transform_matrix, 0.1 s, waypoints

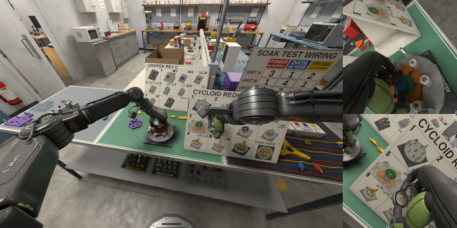R 400 -158 1053, -1 0 -100, 100 4 -1, 17, tips 16 24 107, 17 68 108, 6 44 64, -10 42 57, -22 41 52. L 519 59 931, 1 -1 -100, 6 100 -1, 11, tips 16 -26 106, 18 -59 108, 6 -45 64, -10 -42 57, -22 -41 52. Base. Head 0 41. Camera 107 -1 1395, 75 0 -66, 0 -100 0
right matrix: -0.039 0.999 -0.006 0.400 0.999 0.039 -0.003 -0.158 -0.003 -0.006 -1.000 1.053; gripper: 0.017; thumb: 0.016 0.024 0.107; index: 0.017 0.068 0.108; middle: 0.006 0.044 0.064; ring: -0.010 0.042 0.057; little: -0.022 0.041 0.052
left matrix: -0.998 0.060 0.008 0.519 0.060 0.998 -0.006 0.059 -0.008 -0.005 -1.000 0.931; gripper: 0.011; thumb: 0.016 -0.026 0.106; index: 0.018 -0.059 0.108; middle: 0.006 -0.045 0.064; ring: -0.010 -0.042 0.057; little: -0.022 -0.041 0.052
base: 0.000 0.000 0.000
head: 0.001 0.721

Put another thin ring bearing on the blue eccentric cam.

right matrix: -0.039 0.999 -0.005 0.400 0.999 0.039 -0.003 -0.158 -0.003 -0.006 -1.000 1.053; gripper: 0.002; thumb: 0.016 0.026 0.106; index: 0.017 0.064 0.106; little: -0.021 0.041 0.052
left matrix: -0.998 0.056 0.008 0.519 0.056 0.998 -0.006 0.059 -0.009 -0.006 -1.000 0.925; gripper: 0.000; thumb: 0.017 -0.028 0.106; index: 0.019 -0.054 0.105; ring: -0.011 -0.042 0.057; little: -0.021 -0.041 0.052
head: 0.003 0.720
